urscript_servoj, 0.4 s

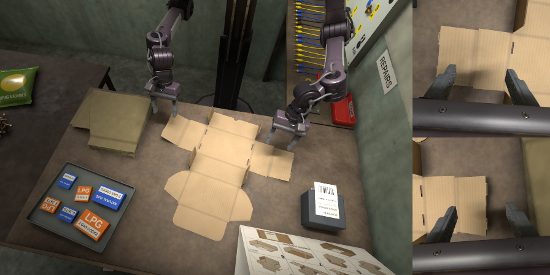R joints -6 3 4 106 -31 -78 35, 482 -219 120, 35 3 -94, -10 -99 -6, 70. L joints 16 26 -13 88 -68 -57 75, 537 221 120, 33 -11 -94, -14 -99 6, 70. Torso joints 916. Base. Camera 969 7 857, -48 -6 -87, -18 98 3
servoj([-0.1099, 0.0568, 0.0717, 1.8552, -0.5480, -1.3602, 0.6166]) # right
rq_move(94) # right
servoj([0.2751, 0.4554, -0.2235, 1.5435, -1.1832, -0.9960, 1.3003]) # left
rq_move(92) # left
set_torso([0.916])
set_base([0.000, 0.000, 0.0000])

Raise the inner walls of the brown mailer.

servoj([-0.0182, -0.0054, 0.0616, 1.7729, -0.5308, -1.5059, 0.6348]) # right
servoj([0.4451, 0.4611, -0.1818, 1.3157, -1.3629, -0.9695, 1.2766]) # left
